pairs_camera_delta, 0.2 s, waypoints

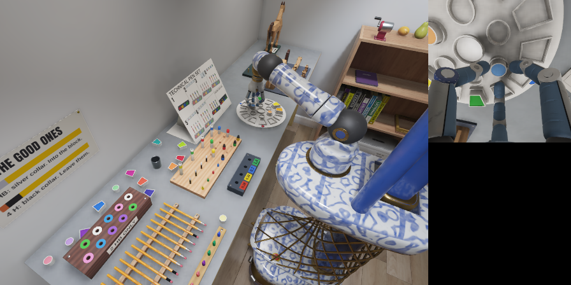R 228 -231 1335, -2 71 70, -83 -40 38, 33, tips 0 -25 146, 21 12 147, -21 12 147. Base. Camera 822, 2 -71 -70

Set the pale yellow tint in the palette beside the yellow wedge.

position x=-15 y=-1 z=-37 rotation rx=+0.0 ry=+0.0 rz=+0.0 grip=+1 thumb thumb_x=+0 thumb_y=+0 thumb_z=+0 index index_x=+0 index_y=+0 index_z=+0 middle middle_x=+1 middle_y=-1 middle_z=+0 | base forward=+1 left=-1 turn_left=+0.0
